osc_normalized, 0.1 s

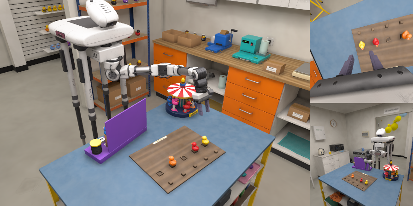R 933 117 1088, 29 -3 -96, -8 -100 0, 46. Base. Camera 1568 -889 1846, -62 60 -52, 70 72 0

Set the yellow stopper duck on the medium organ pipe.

[0.017, -0.001, -0.177, 0.000, 0.000, 0.000, 0.05, 0.000, 0.000, 0.000]
